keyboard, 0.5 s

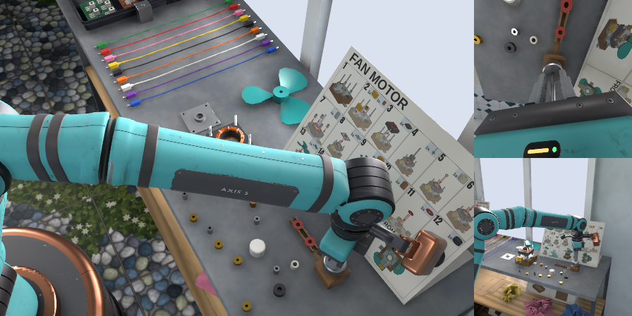R 186 839 381, 0 100 0, 58 0 81, 26. Camera 926, 0 81 58, 100 0 0

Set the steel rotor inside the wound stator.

> w1 x26
